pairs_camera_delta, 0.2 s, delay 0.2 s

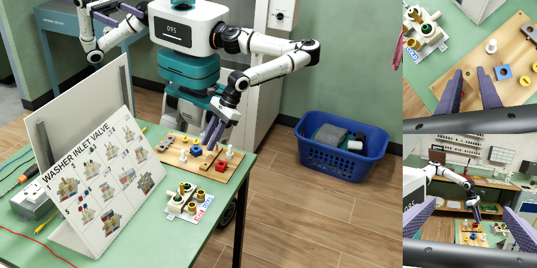R -284 -447 1564, 80 44 -40, -58 45 -68, 128. L 23 39 1467, -41 86 32, -51 -50 70, 28. Base. Camera 992, 0 -81 -59

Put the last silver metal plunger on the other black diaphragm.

R: position x=+0 y=+0 z=+0 rotation rx=+0.0 ry=+0.0 rz=+0.1 | L: position x=+32 y=-28 z=+64 rotation rx=+0.6 ry=+10.5 rz=+7.0 | base forward=+0 left=+0 turn_left=+0.0
